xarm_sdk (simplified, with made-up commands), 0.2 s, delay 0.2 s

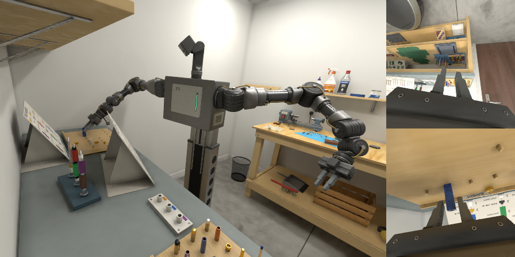R 398 -682 921, 71 -14 -69, 20 98 0, 32. L 94 701 975, 59 -32 -74, 54 84 7, 22. Base. Camera 917 616 1341, -79 -55 -28, -59 80 9
right.set_servo_cartesian([397.5, -682.2, 920.5, 179.8, 46.1, 168.3])
right.set_gripper_position(248)
left.set_servo_cartesian([94.4, 701.4, 975.0, 174.8, 41.7, 143.7])
left.set_gripper_position(173)
base.move(0.0, 0.0, 0.0)

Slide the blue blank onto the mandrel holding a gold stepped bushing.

right.set_servo_cartesian([397.5, -682.2, 920.5, 179.8, 46.0, 168.4])
right.set_gripper_position(101)
left.set_servo_cartesian([94.1, 701.8, 974.8, 174.8, 41.8, 143.7])
